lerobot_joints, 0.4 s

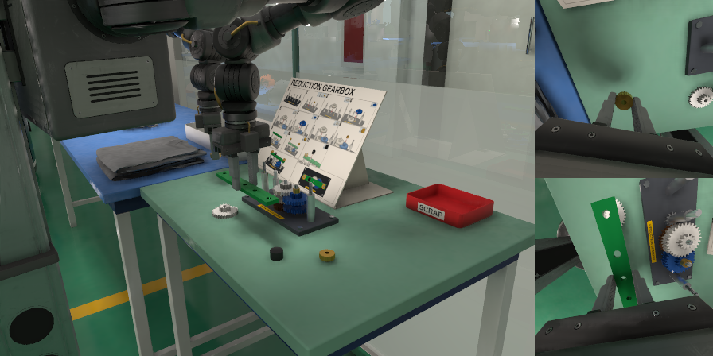R joints 94 0 -114 129 -69 -12 -49, 322 -61 912, 0 0 -100, 100 -9 0, 30. L joints 92 34 -116 121 -67 -11 145, 422 234 893, 0 0 -100, -49 -87 0, 28. Torso joints 788. Base. Camera -143 -775 1220, 56 76 -33, 80 -60 -5
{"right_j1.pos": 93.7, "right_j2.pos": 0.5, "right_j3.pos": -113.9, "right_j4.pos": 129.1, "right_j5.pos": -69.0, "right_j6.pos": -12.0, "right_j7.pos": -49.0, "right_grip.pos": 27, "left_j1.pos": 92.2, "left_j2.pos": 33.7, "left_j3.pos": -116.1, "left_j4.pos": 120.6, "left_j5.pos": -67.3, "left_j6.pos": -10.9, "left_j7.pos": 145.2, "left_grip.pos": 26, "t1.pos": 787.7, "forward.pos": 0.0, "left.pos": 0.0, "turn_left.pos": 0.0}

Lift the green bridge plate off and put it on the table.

{"right_j1.pos": 83.2, "right_j2.pos": -5.1, "right_j3.pos": -121.9, "right_j4.pos": 130.9, "right_j5.pos": -69.9, "right_j6.pos": -25.2, "right_j7.pos": -41.2, "right_grip.pos": 0, "left_j1.pos": 92.2, "left_j2.pos": 33.7, "left_j3.pos": -116.1, "left_j4.pos": 120.6, "left_j5.pos": -67.3, "left_j6.pos": -10.8, "left_j7.pos": 145.3, "left_grip.pos": 0, "t1.pos": 787.2, "forward.pos": 0.2, "left.pos": 0.0, "turn_left.pos": 0.0}
